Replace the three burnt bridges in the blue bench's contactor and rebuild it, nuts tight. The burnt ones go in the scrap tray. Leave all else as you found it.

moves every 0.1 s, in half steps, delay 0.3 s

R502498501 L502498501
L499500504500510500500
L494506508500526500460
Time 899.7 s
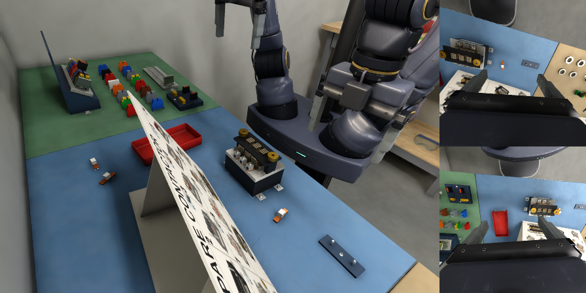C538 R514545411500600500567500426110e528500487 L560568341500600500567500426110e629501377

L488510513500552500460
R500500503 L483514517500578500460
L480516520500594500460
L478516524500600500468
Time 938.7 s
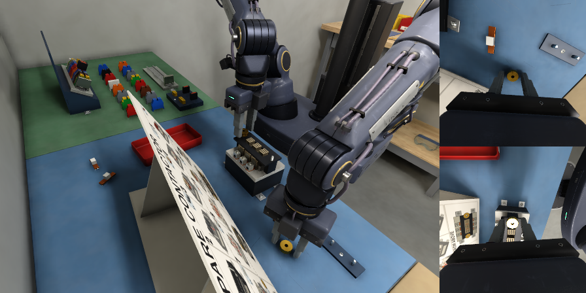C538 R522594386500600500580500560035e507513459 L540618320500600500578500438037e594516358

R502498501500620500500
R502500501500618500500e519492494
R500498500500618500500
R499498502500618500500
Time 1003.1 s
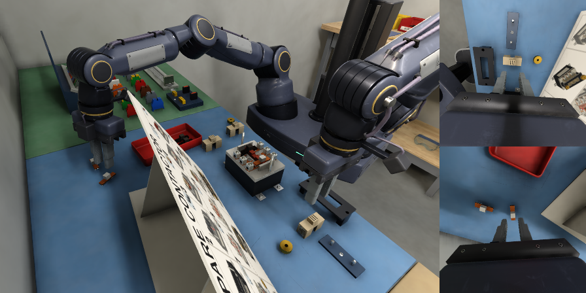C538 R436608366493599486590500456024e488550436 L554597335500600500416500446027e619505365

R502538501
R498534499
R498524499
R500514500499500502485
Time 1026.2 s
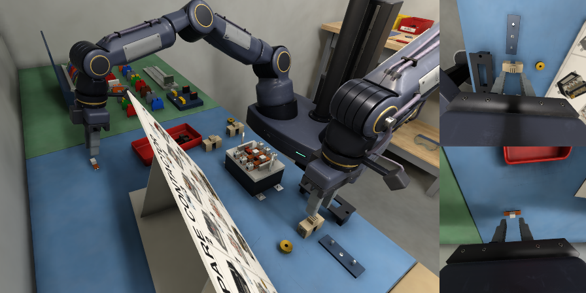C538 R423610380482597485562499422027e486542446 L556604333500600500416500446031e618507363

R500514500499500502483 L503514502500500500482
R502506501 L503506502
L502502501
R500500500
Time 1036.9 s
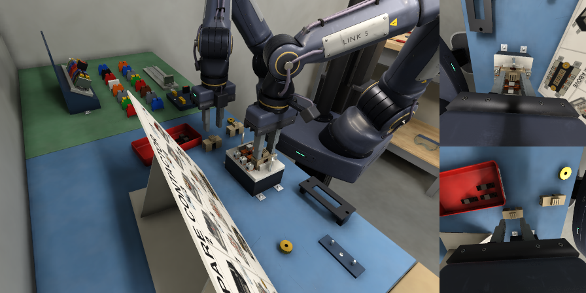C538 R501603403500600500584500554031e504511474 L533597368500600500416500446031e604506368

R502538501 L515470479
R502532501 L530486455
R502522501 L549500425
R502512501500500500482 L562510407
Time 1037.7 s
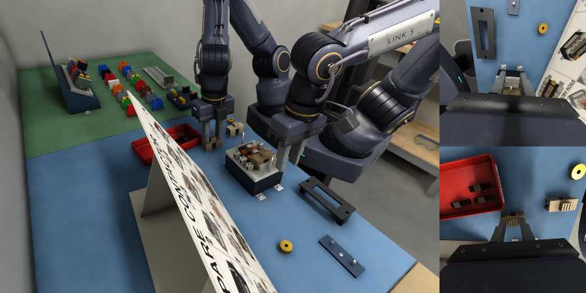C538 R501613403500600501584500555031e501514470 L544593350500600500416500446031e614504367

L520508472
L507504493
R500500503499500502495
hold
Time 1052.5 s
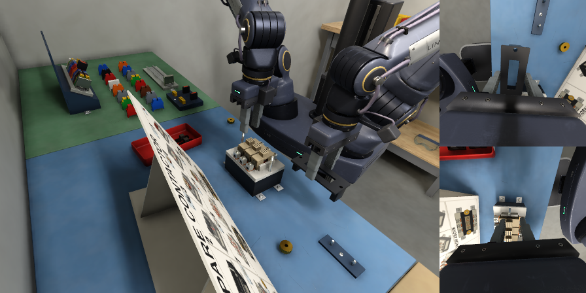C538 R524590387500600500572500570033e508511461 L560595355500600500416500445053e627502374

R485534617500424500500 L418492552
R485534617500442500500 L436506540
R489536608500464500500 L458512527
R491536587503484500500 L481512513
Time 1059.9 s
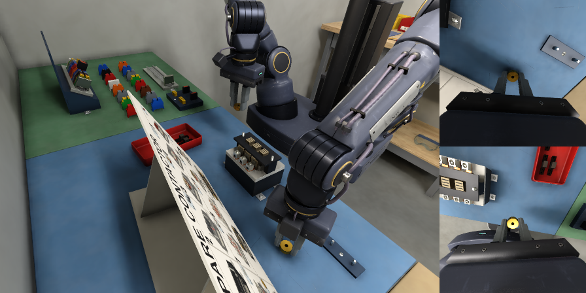C538 R519589408500600500418500558023e505511483 L540619320500600500581500441023e594516357

R504514461
R502508487
R500504500
hold
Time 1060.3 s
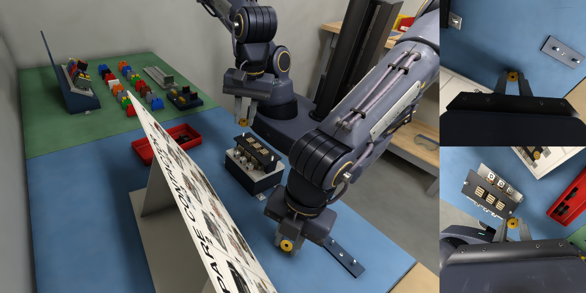C538 R521589387500600500404500528023e497520461 L540619320500600500581500441023e594516357

hold
hold
hold
R500500500
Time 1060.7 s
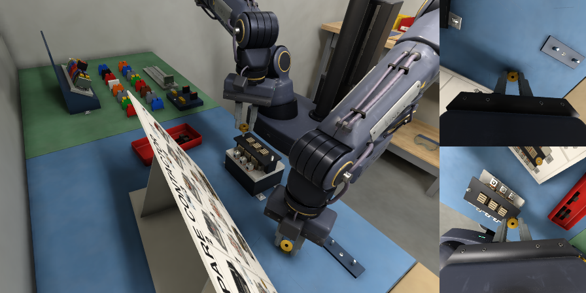C538 R521591385500600500404500528023e497521459 L540619320500600500581500441023e594516357

R500502500
R500506503
R502508504
R502506501
R502506501
R502506501
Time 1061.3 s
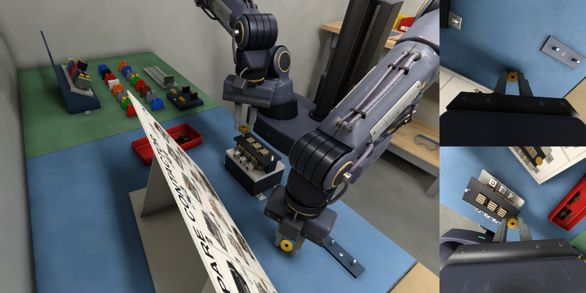C538 R521592385500600500404500528023e496521459 L540619320500600500581500441023e594516357

R502506501
hold
hold
R499500502500532500500
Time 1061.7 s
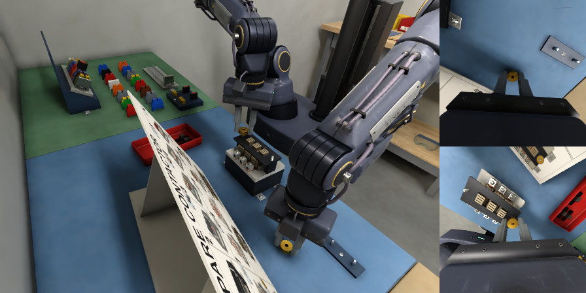C538 R521593385500600500404500528024e496522459 L540619320500600500581500441023e594516357

R499500502500568500500
R499500502500596500500
R499500502500612500500
R499500502500620500500
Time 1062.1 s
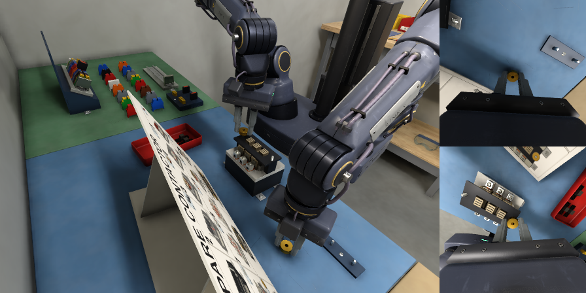C538 R521593385500600500410500543023e497521459 L540619320500600500581500441023e594516357

R499500502499618502500
R499500502499620502500e524482500
R499500502500620500500
R499500502500620500500
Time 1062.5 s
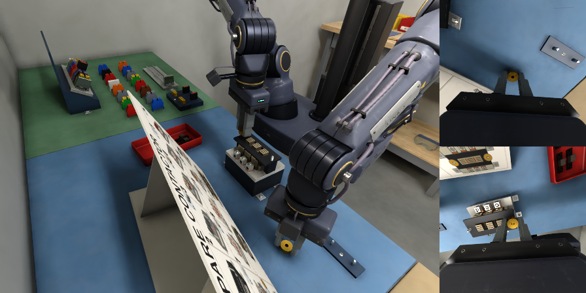C538 R521593385501600500470500595023e502516459 L541619320500600500581500441023e594516357

R500500503502620501500
R500500503502620501500
R500500503500620500500
R500500503500618500500
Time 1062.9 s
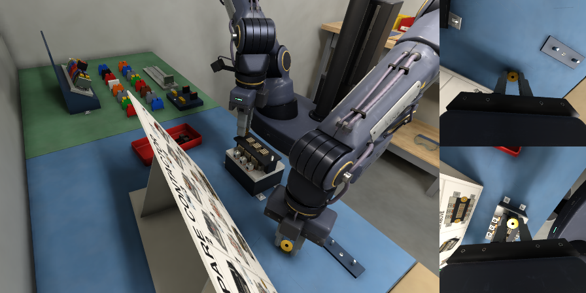C538 R521593386500600499556500583023e508512460 L541619320500600500581500441023e594516357

R500500503502618501500
R500500503500618500500
R500500503500618500500
R502500501500620500500
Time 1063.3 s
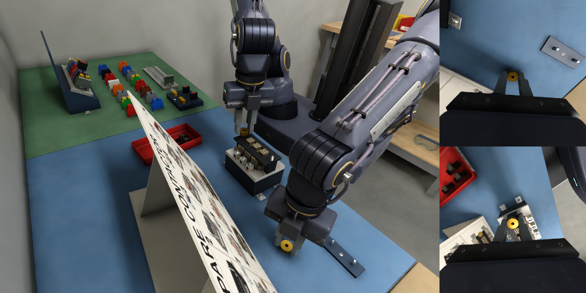C538 R521594386500600500600500508023e514508459 L541619320500600500581500441023e594516357

R502500501500616500500
R502500501500618500500
R502500501500618500500e517494493
R502500501500618500500
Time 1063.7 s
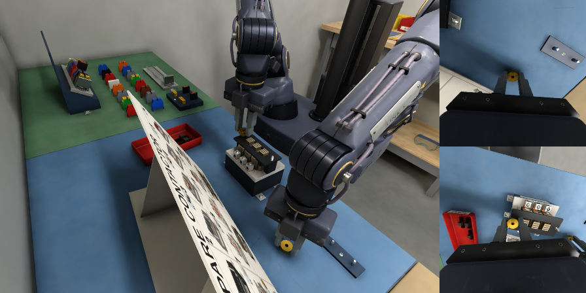C538 R522594386500600500568500427023e520505458 L541619320500600500581500441023e594516357

R500500500500616500500
R500500500500618500500
R500500500500614500500
R500500500500602500500
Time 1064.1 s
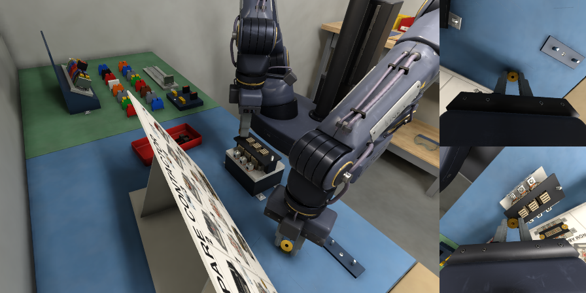C538 R522594385500600500486500401023e525503457 L541619320500600500581500441023e594516357

R500502500500584500510
R500502500500548500500
R502500501500510500500
R500500503500468500500
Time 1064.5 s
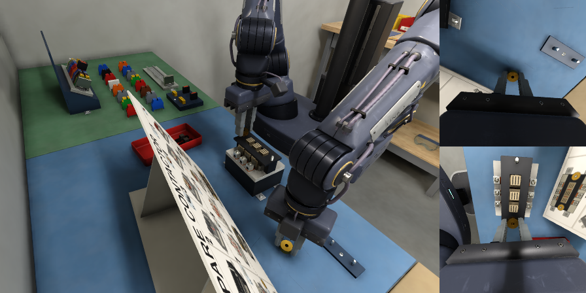C538 R522594385500600500420500440023e531502456 L541619320500600500581500441023e594516357

R500500503500434500500
R502500501500408500500
R502500501500392500500
R500498503500380500500
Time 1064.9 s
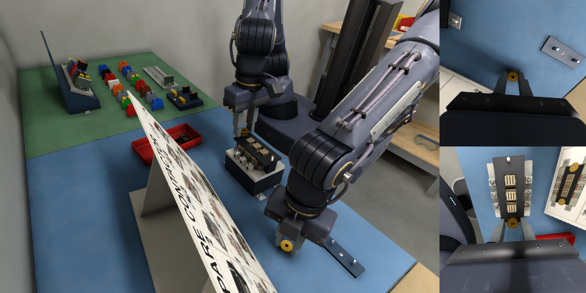C538 R521594385500600500422500438033e532502456 L541619320500600500581500441023e594516357

R500498503500382500500
R500498503500384500500
R500500503500384500500
R502500501500380500500
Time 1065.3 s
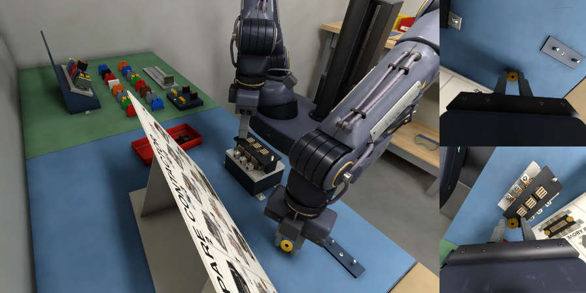C538 R521594385500600500493500400033e527503457 L541619320500600500581500441023e594516357

R502498501500380500500e466514503
R500498500500380500500
R499498502500382500500
R500498503500380500500
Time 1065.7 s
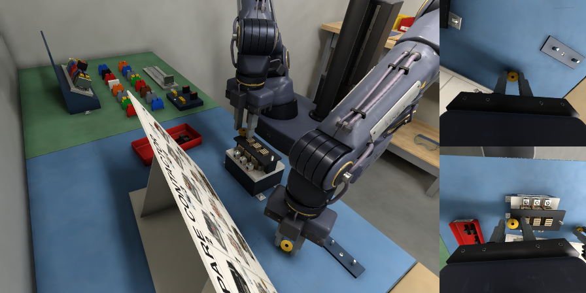C538 R522594385499600500572500431033e521505458 L541619320500600500581500441023e594516357

R500500503500380500500
R502500501500380500500
R502498501500382500500
R502498501500382500500
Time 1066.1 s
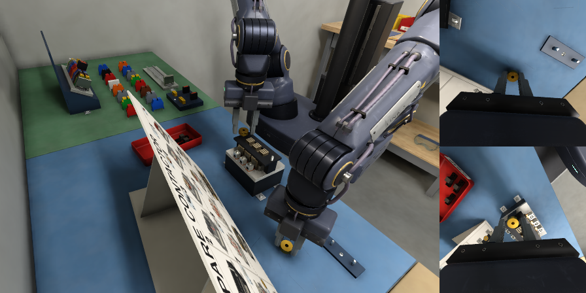C538 R521594385500600500599500514033e515508459 L541619320500600500581500441023e594516357

R500500503500384500500
R500500503500384500500
R502500501500382500500e467524498
R502498501500382500500
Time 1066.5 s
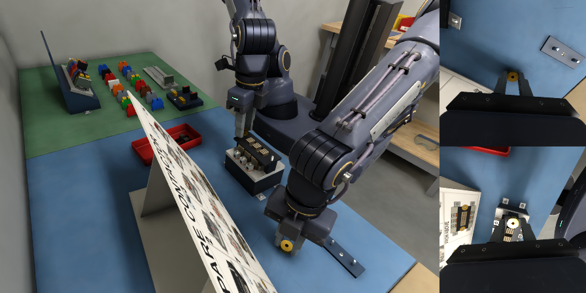C538 R521594385500600500551500586033e509511459 L541619320500600500581500441023e594516357

R502498501500380500500
R502498501499384502500
R500500503500384500487
R500500503500400500500
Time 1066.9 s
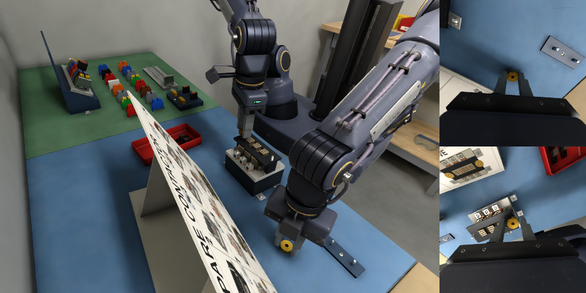C538 R521594385500600500466500594033e503516459 L541619320500600500581500441023e594515357

R500500500500420500500
R502498501500454500500e484518498
hold
R500498503500498500500
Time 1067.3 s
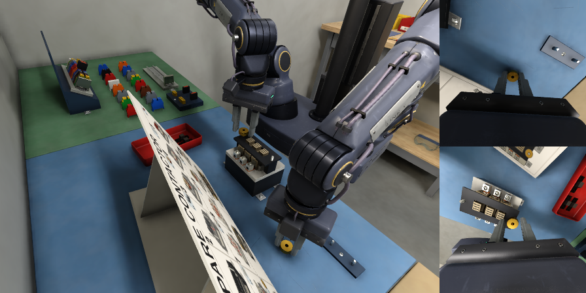C538 R521594385500600500409500541033e498520459 L541619320500600500581500441023e594515357

hold
R500498503500500500496
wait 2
R500498503500532500500
R500498503500568500500
R500498503500596500500
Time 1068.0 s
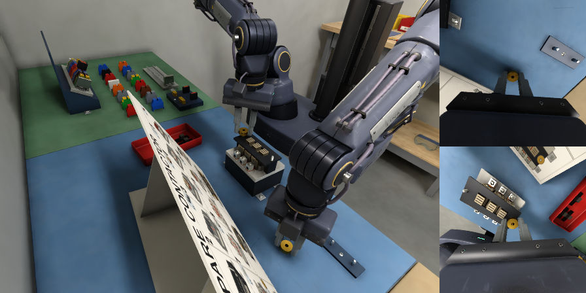C538 R521594385500600500404500528023e496523458 L541619320500600500581500441023e594516357

R502498501500612500500
R502498501500618500500
R502498501500620500500
R502498501500620500500
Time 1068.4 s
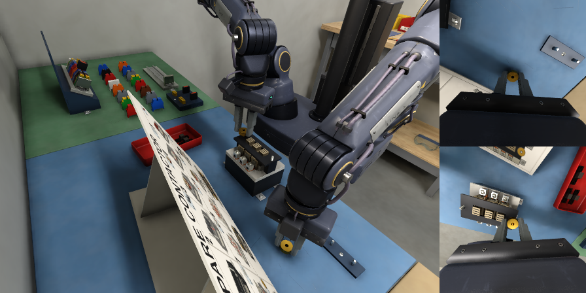C538 R521594385500600500425500566023e499519459 L541619320500600500581500441023e594516357

R502498501500620500500
R502498501500616500500e521484498
R503498500499618502500
R503498500500620500500
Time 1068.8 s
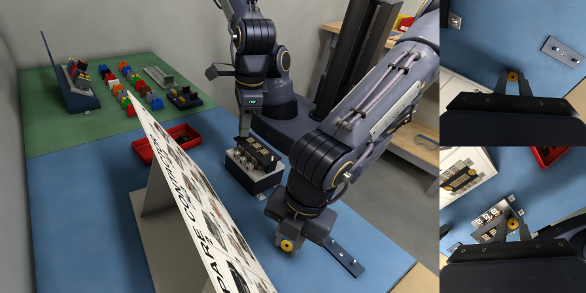C538 R521594385500600500505500600023e506514459 L541619320500600500581500441023e594516357

R503498500500620500500
R501498498500620500500
R501498498500618500500
R501498498499616502500
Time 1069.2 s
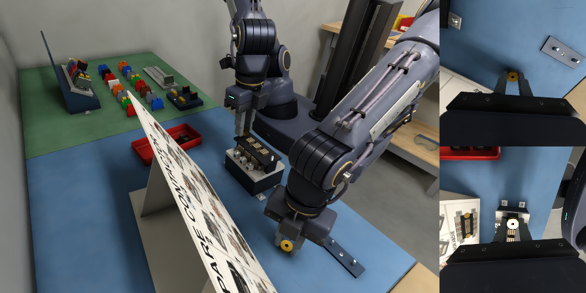C538 R521594386500600500580500560023e511510459 L541619320500600500581500441023e594515357

R500498500499620502500
R500498500499618502500
R500498500499620502500
R498500499499618502500
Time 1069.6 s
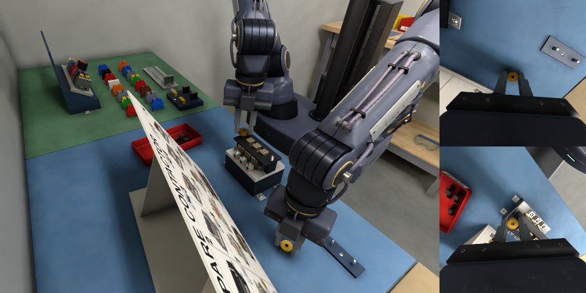C538 R522594386500600500597500475023e517507458 L541619320500600500581500441023e594516357

R498500499500620500500e519496494
R500500500500618500500
R499500502502618501500
R499500502500620503500
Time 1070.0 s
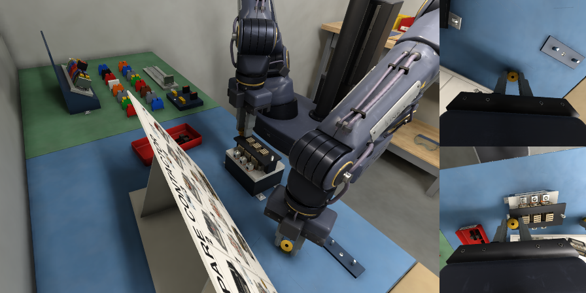C538 R522594386500600500541500409023e523504458 L541619320500600500581500441023e594516357

R499500502500614503500
R499500502500602500500
R499498502500580500511
R499498502500544500500
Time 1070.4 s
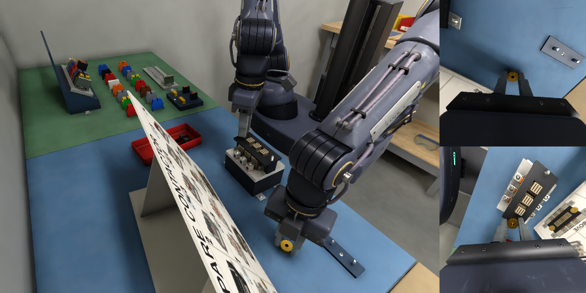C538 R522594385500600500455500411023e528503457 L541619320500600500581500441023e594516357

R500498503500508500500
R500498503500470500500
R500500503500436500500
R500500503499408502500
